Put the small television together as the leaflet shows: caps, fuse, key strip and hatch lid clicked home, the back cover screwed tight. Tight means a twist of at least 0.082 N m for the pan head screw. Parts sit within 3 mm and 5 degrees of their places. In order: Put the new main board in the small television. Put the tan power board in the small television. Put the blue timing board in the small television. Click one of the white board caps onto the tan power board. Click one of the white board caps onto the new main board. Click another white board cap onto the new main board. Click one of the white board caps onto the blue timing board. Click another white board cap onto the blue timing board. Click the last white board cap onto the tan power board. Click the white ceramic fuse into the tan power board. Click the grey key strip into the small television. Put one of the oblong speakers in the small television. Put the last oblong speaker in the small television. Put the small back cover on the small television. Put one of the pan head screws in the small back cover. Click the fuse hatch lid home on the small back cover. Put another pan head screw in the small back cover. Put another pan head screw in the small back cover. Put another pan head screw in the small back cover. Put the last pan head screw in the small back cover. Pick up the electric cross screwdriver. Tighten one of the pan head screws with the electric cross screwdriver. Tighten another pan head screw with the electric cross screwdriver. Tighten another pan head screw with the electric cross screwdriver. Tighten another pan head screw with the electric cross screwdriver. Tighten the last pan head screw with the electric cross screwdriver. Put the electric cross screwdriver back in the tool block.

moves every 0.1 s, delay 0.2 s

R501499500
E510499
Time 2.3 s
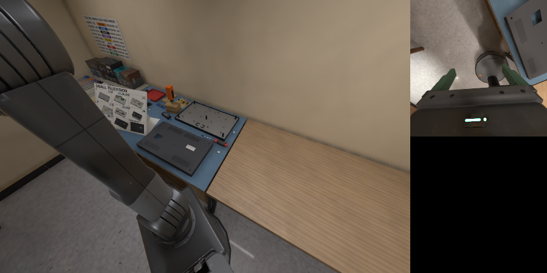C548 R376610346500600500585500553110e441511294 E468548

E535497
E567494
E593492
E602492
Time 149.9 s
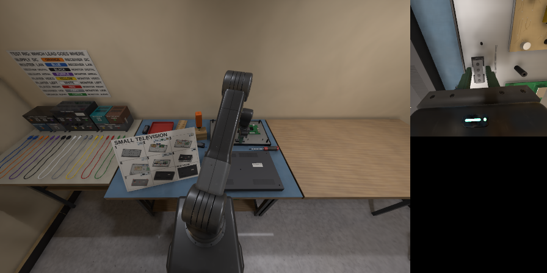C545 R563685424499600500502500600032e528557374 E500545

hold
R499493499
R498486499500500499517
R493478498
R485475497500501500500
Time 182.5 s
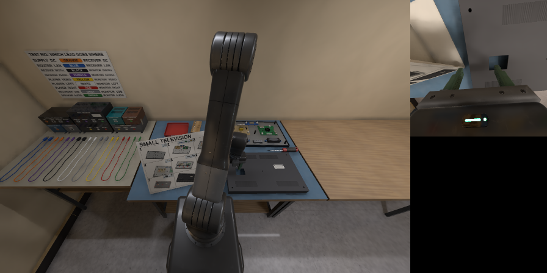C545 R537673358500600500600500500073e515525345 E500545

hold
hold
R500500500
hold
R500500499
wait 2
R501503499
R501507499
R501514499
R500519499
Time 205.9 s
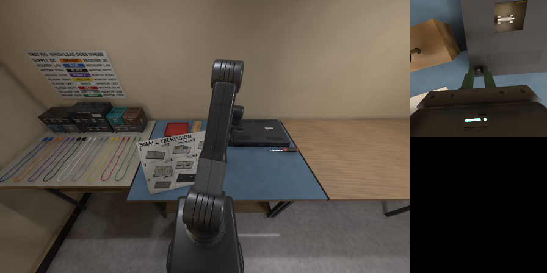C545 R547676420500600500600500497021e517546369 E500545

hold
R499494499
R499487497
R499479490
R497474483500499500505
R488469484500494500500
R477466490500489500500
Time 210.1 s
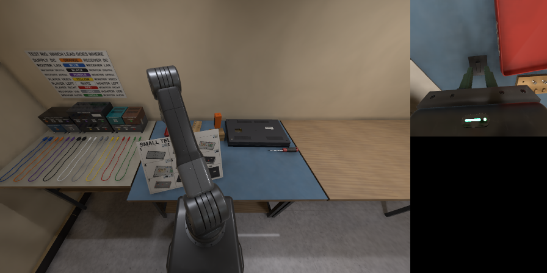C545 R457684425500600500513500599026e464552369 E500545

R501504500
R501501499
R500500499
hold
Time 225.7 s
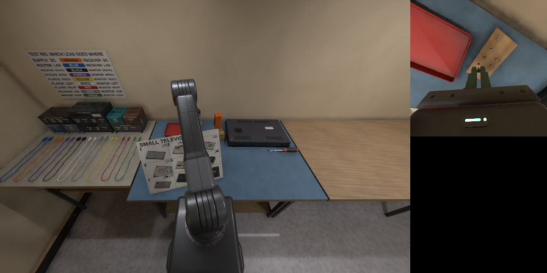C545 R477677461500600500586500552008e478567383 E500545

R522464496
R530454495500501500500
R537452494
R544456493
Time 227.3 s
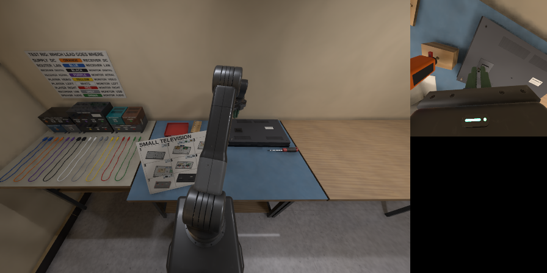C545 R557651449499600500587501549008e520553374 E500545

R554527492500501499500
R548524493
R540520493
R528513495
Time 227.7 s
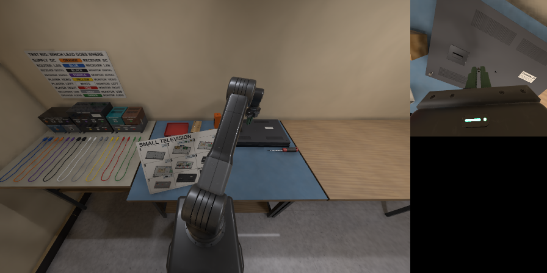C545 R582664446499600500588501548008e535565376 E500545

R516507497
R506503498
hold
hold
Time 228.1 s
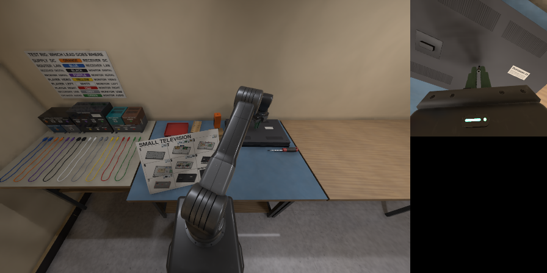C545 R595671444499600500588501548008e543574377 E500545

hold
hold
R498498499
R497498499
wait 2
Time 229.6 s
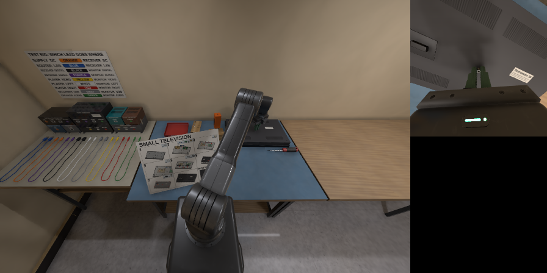C545 R596675444499600501588500548008e544576378 E500545

R500501500500500500514
R500501500500500500513
hold
hold
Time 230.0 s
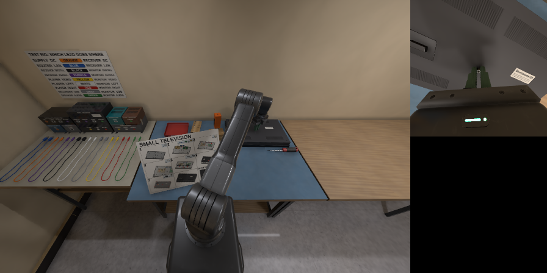C545 R596676444499600500588501548008e544576378 E500545

hold
hold
hold
hold
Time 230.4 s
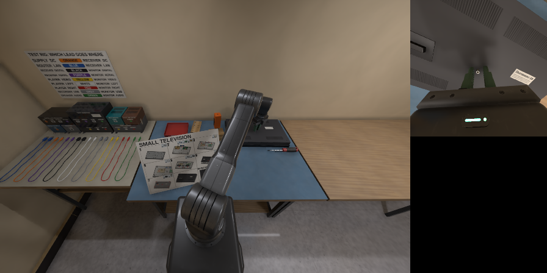C545 R596676444499600500588501548021e544577378 E500545

hold
R499492499
R498484499500500500504
R494473500
R486466503500501500500
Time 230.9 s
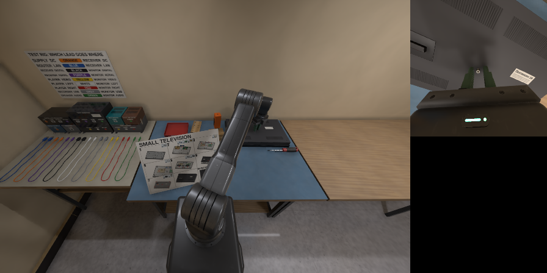C545 R596675443499600500588500548021e544576378 E500545

R468472513500502499500
R451486523500503499500
R443495529500503500500
R444497530500503500500
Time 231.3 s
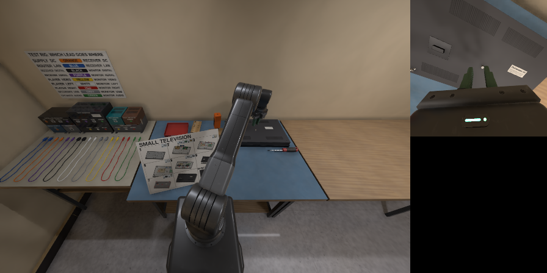C545 R589663447500600501588500547025e538568377 E500545

R444499530500503500500
R443499529500503501500
R442499526500503501500
R440499523500503500500
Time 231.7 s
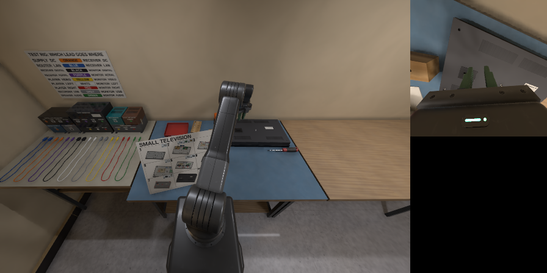C545 R564662460500600500591500542025e525570383 E500545

R438500518501503500500
R437499512501503500500
R437498506500503500500
R436499502500503500500
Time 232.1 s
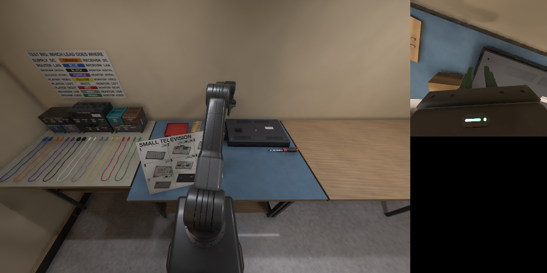C545 R538662471500600500593500538025e511574387 E500545

R436499499500503500500
R437500497500503501500
R438505499500503501500
R442512500500503500500
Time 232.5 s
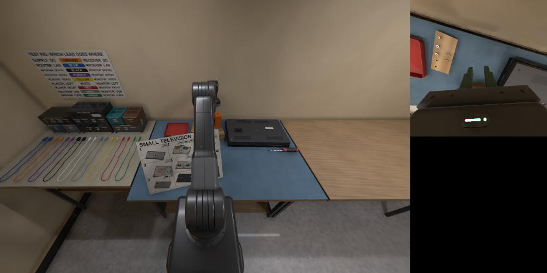C545 R506662473501600500594499533025e492571387 E500545

R453520501500503500500
R466523503
R480519503501501501500
R489513501
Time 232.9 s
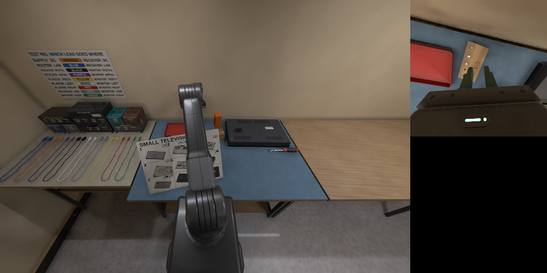C545 R485668474501600500596499529025e482575387 E500545

R496506500500501500500
hold
hold
hold
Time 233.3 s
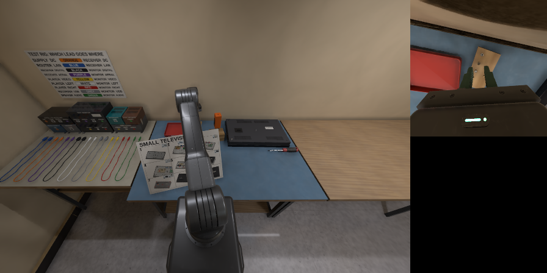C545 R479674475500600500596500527025e479580389 E500545

hold
hold
R502499499
hold
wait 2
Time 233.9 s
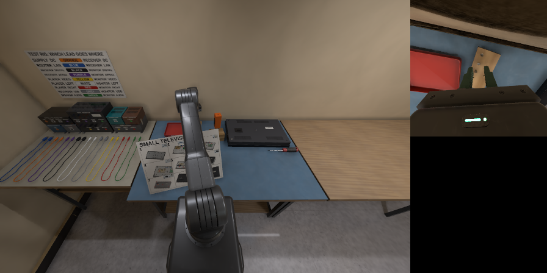C545 R479674475500600500596500527025e479580389 E500545

R500503498
R500507498
R500514499500499501500
R500519499
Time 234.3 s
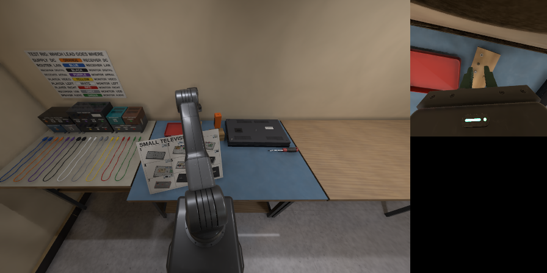C545 R479675475500600500596500527025e479581389 E500545

R501519499500500500500
R501515499
R500510499
R500505499
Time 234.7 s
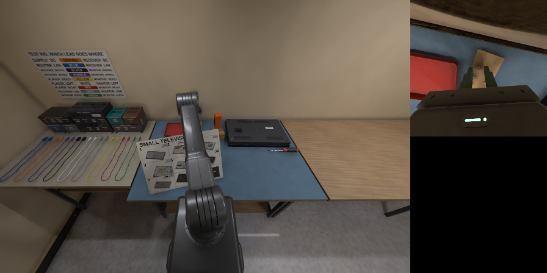C545 R479683475500600500596500528025e479585390 E500545

hold
hold
R501499499500500500475
hold
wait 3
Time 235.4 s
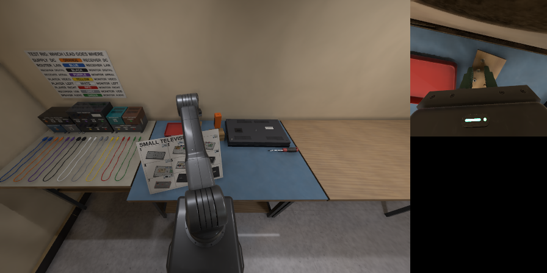C545 R479686475500600500596500528025e479587391 E500545

hold
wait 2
R500495499
R500490499
R500484499
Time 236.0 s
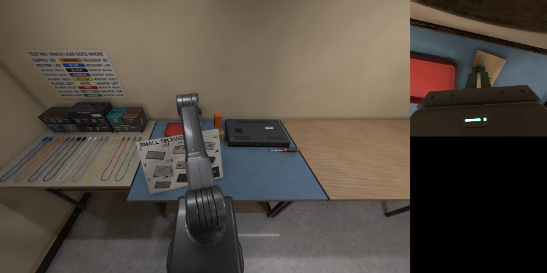C545 R479685475500600500596500528008e479587391 E500545

R501481499
R501484499
R501489499
R500494499
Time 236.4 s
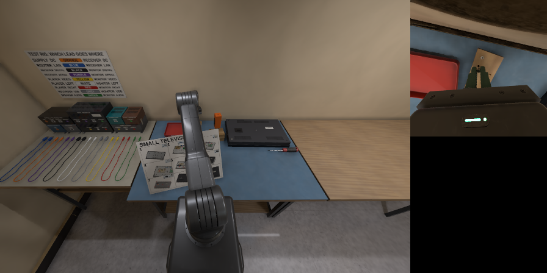C545 R479680475500600500596500528008e479583390 E500545

hold
hold
hold
R505496497
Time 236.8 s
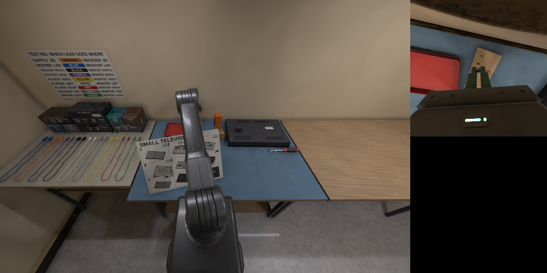C545 R479677475500600500596500528008e479582389 E500545

R512491495
R522484492
R531477489
R540471486
R546467483500501500500
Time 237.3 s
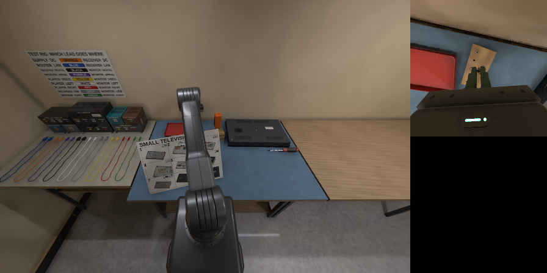C545 R484673473500600500596500528008e482577388 E500545

R549465482
R549465483
R550468483
R552472482
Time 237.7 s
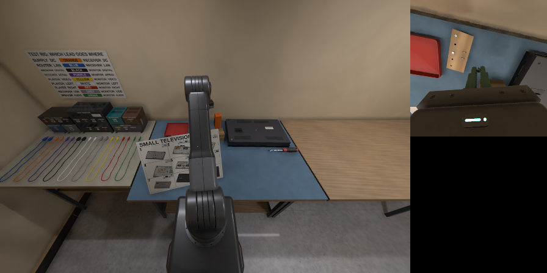C545 R503659466500600501596500527008e492562382 E500545

R554477480500501500500
R555482480
R557488480
R558493480499501499500
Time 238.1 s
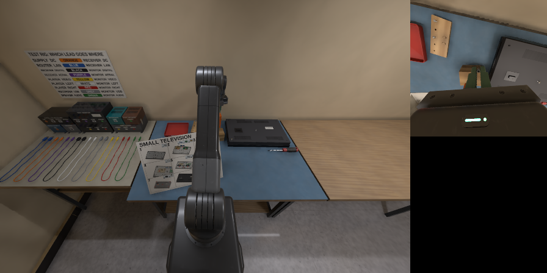C545 R526647458499600501596501527008e504552375 E500545

R558496480
R557498480
R557499479
R557500479
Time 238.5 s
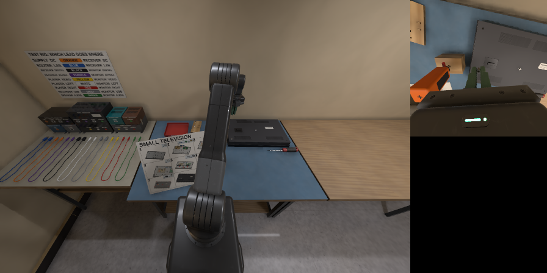C545 R552644450500600500597500526008e517549371 E500545

R557502479
R557505480500501500500
R557509480
R556513480
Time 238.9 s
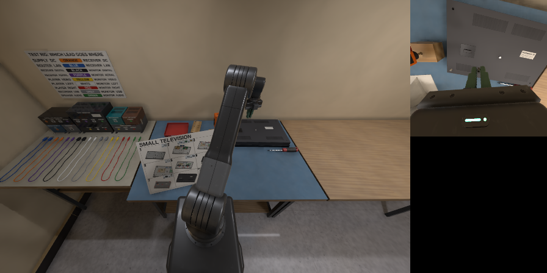C545 R578644440499600500597501526008e531551368 E500545

R554516481
R553520481500501499500
R552524481
R551526481
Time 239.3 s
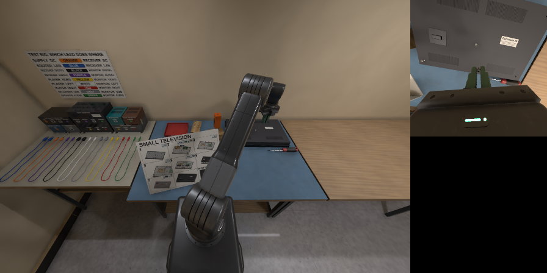C545 R603650432499600500597501525008e545559367 E500545

R551526482
R550526482
R544523484
R535518487
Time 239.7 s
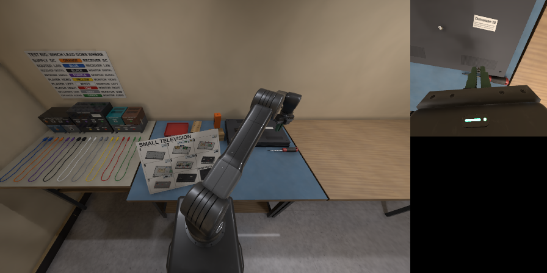C545 R626662424499600500597501524008e560574366 E500545

R524512491501501499500
R514507494
R506502496
hold
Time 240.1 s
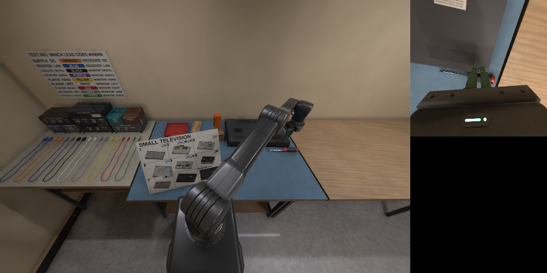C545 R642671418499600500597501523008e569590365 E500545

hold
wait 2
R498499499
R497499499
hold
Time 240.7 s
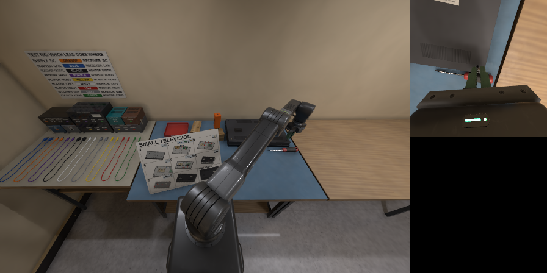C545 R644671417500600500597500523008e570591364 E500545

hold
hold
R498502499
R498505499
R498507499
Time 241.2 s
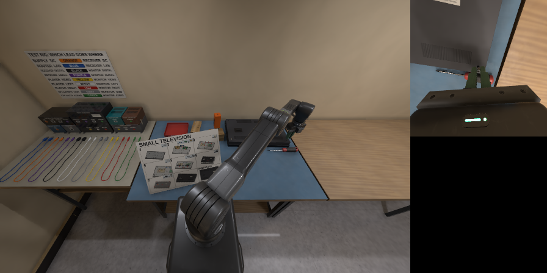C545 R644671417500600500597500523008e570591364 E500545

R499507498
R499506498
R499505499
R499505499
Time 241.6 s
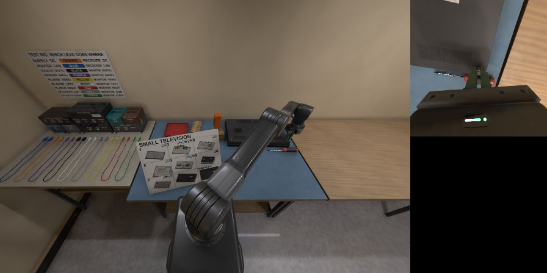C545 R644675417500600500597500523008e570592365 E500545

hold
hold
R498500499
R498494499
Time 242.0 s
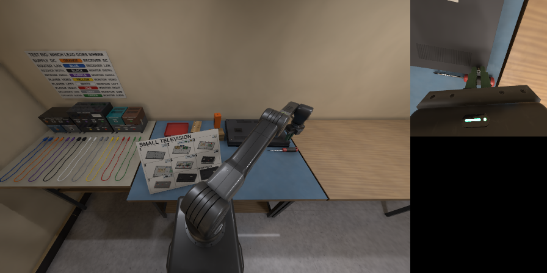C545 R644675418500600501597500523008e571593365 E500545

R498489499
R499486499
hold
R499496499
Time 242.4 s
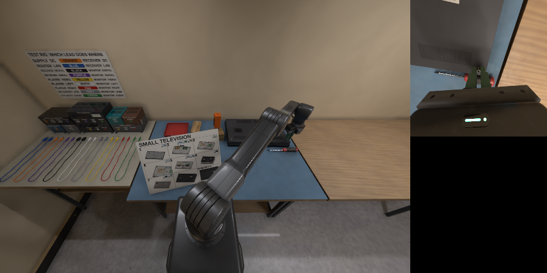C545 R643673417500600500597500523008e570591364 E500545

hold
hold
R499503498498500500500
R499506498
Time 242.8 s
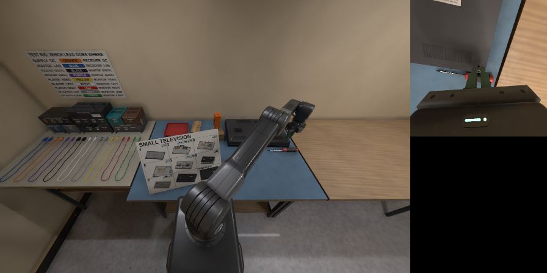C545 R644671417500600500597500523008e570590364 E500545

R499508499
R500507499
R499507499
R499505499
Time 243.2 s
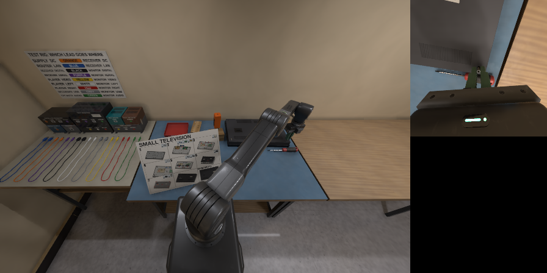C545 R644674417500600498597501523008e570593365 E500545

R499503499
hold
R499500499500500499500
hold
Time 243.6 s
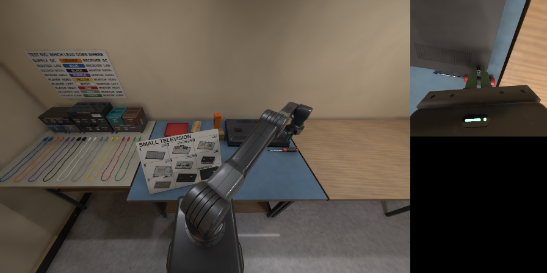C545 R644676417500600498597501523008e571595365 E500545

hold
R499500499500500500514
R499500499500500500513
hold
hold
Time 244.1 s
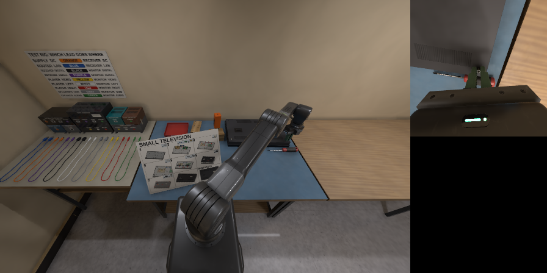C545 R644676417500600498597500523008e570594365 E500545

hold
hold
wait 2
R499493499
R499485499500500500504
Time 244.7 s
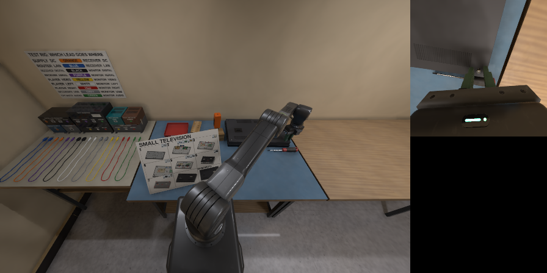C545 R644676417500600498597500523021e570594365 E500545

R495474501
R488466503501500500500
R473463509502500500500
R459464514502500501500
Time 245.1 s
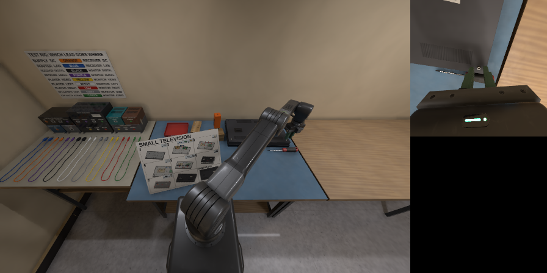C545 R643670417500600498597500523021e569590365 E500545

R451466518503499501500
R450469518503499501500
R447474518503500501500
R444481520503500501500
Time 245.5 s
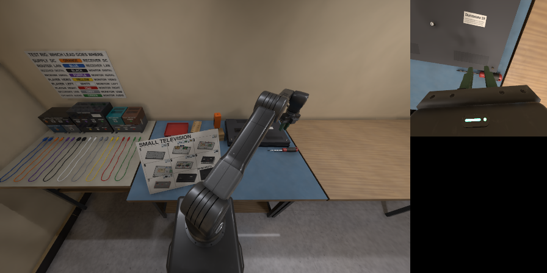C545 R625653425500600503597500524025e556566365 E500545

R443488521503499501500
R443493521504499501500
R442497520504500502500
R441498520503500502500
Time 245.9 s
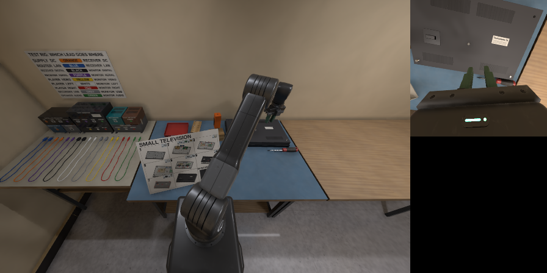C545 R604647433499600507597500524025e545556365 E500545

R441499521503499501500
R442499521503499501500
R442499521503500501500
R442499521503500501500
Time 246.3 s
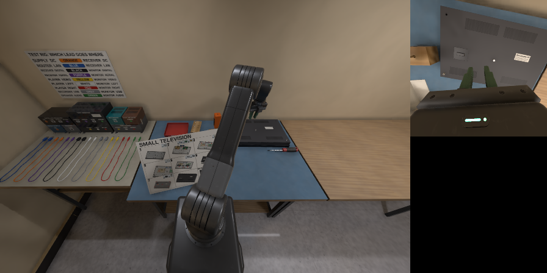C545 R578646443497599512597500525025e532549367 E500545

R441498521504499501500
R441499521504499501500
R442499521503499501500
R442499521503500501500
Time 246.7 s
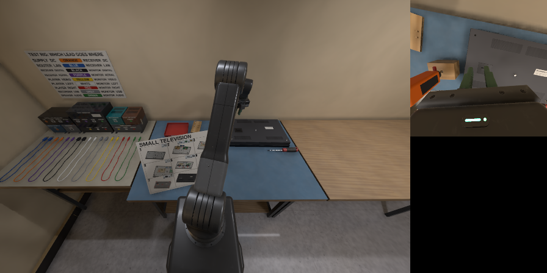C545 R553646453496599516597500526025e519546369 E500545

R442499521504500502500
R442499521504499502500
R443502521503499501500
R443507520503499501500
